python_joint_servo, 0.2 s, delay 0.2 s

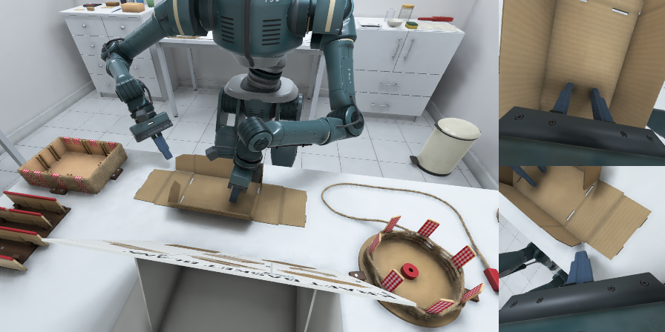R joints 14 62 -35 123 -112 60 -9, 380 -201 41, 24 47 -85, 79 -60 -10, 0. L joints 40 17 -49 91 -130 94 -37, 459 39 16, 2 -25 -97, -100 -5 -1, 34. Torso joints 377. Base. Camera 883 182 527, -71 -17 -68, -23 97 0
right.servo_j([0.253, 1.081, -0.606, 2.142, -1.947, 1.054, -0.164])
right.gripper.move(0.000)
left.servo_j([0.704, 0.292, -0.858, 1.588, -2.272, 1.640, -0.639])
left.gripper.move(0.034)
torso.move(0.377)
base.move(0.000, 0.000, 0.000)

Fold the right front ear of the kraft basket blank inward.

right.servo_j([0.264, 0.939, -0.667, 2.328, -2.288, 1.300, 0.375])
left.servo_j([0.694, 0.294, -0.862, 1.574, -2.277, 1.623, -0.650])
left.gripper.move(0.035)
